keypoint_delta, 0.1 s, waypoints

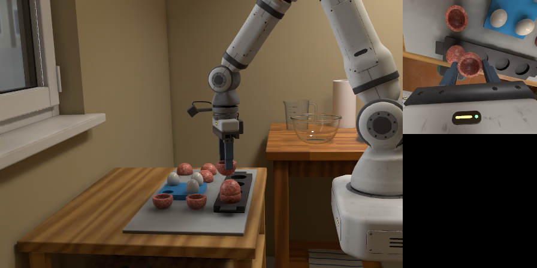R 54 316 1296, -1 100 0, -19 0 98, 52. Base. Camera 440, -1 18 98, 100 4 0

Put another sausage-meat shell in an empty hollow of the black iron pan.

R519544538503500505496499495 B500500500
